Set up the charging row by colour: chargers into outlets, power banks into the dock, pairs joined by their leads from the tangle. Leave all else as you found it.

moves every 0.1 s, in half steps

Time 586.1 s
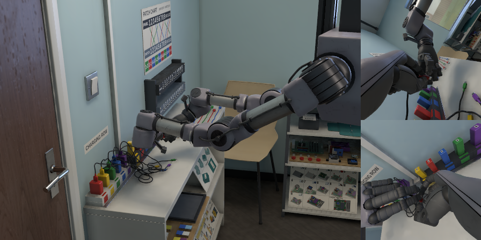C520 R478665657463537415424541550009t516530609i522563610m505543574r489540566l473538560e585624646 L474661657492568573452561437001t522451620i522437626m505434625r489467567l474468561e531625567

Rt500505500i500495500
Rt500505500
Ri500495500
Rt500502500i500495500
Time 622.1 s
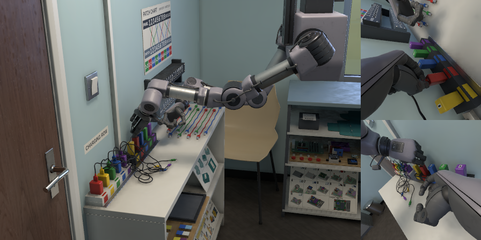C520 R491669701525548416403515480010t516529608i522564610m505543574r489540566l473538559e584649739 L446668681439579503481489402000t520463625i521449620m505457614r489467567l474468561e548621656

L502502499m500507494
L500500500m500505496
L500500500m500502499
hold
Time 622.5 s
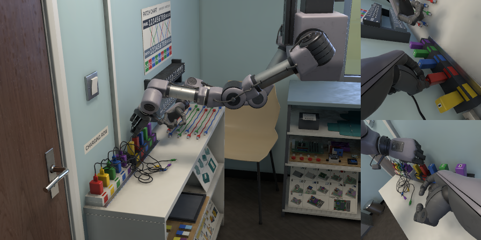C520 R491669701525548416403515480010t516529608i522564610m505543574r489540566l473538559e584649739 L446667681439579503481489402000t521463625i521449620m505461612r489467567l474468561e548620656

L500500500
hold
hold
Lt501500498i501488502m500482512
Lt499521498i501488500m500479513
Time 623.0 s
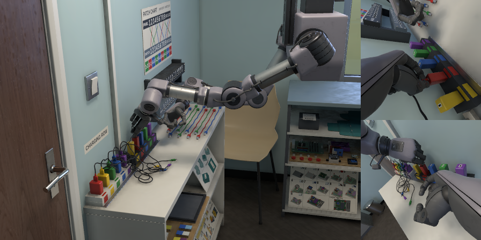C520 R491669701525548416403515480010t516529608i522564610m505543574r489540566l473538559e584649739 L446667681439579503481489402000t522463624i521445621m505451619r489467567l474468561e548620656

Lt500520497i501489499m500478512
Lt499517498i501487499m500482506
Lt499502501i501487502m500493502
Lt499494503i500497504m500499499
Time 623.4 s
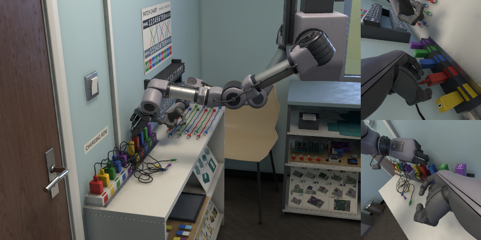C520 R491669701525548416403515480010t516529608i522564610m505543574r489540566l473538559e584649739 L446667681439579503481489402036t521482622i523431620m505432628r489467567l474468561e548620656

Lt500491503i499506503
Li499506502
Li500502502m500500499
Lt500498500
hold
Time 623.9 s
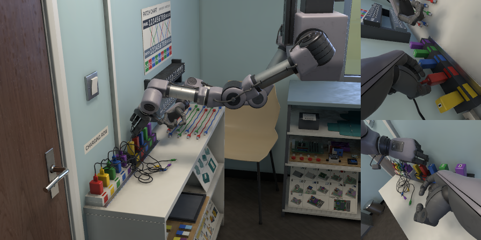C520 R491669701525548416403515480010t516529608i522564610m505543574r489540566l473538559e584649739 L446667681439579503481489402024t521473625i522434625m505434625r489467567l474468561e548620656

hold
L507492500
L516480499
L523472500
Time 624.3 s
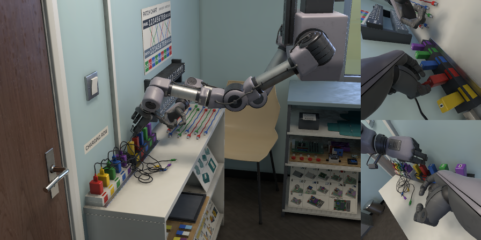C520 R491669701525548416403515480010t516529608i522564610m505543574r489540566l473538559e584649739 L448664681439579503481489402024t521472625i522434625m505434625r489467567l474468561e550622656

L525468498
L524470497
L519474497
L510486501
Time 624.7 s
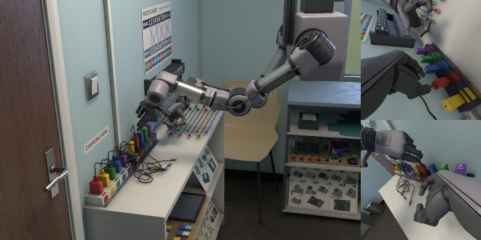C520 R491669701525548416403515480010t516529608i522564610m505543574r489540566l473538559e584649739 L453658681439579503481489402024t521472625i522434625m505434625r489467567l474468561e553627657

hold
L500500500
hold
L502498499
L513482499
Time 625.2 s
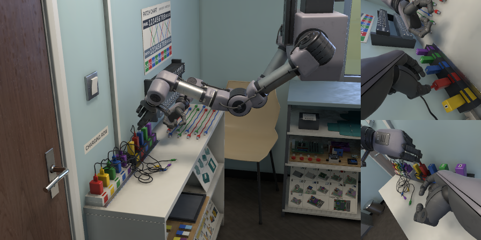C520 R491669701525548416403515480010t516529608i522564610m505543574r489540566l473538559e584649739 L454658681439579503481489402024t521472625i522434625m505434625r489467567l474468561e554628657

L529466498
L547464499
L558472499
L560482498
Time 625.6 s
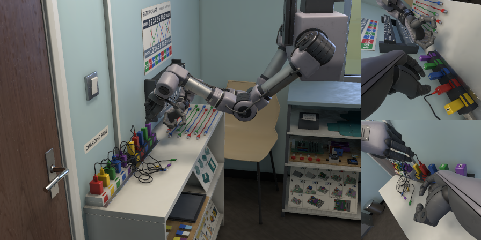C520 R491669701525548416403515479010t516529608i522564610m505543574r489540566l473538559e584649739 L464651681439579503481489402024t521472625i522434625m505434625r489467567l474468561e559634659

L552494496
L531500497
hold
hold
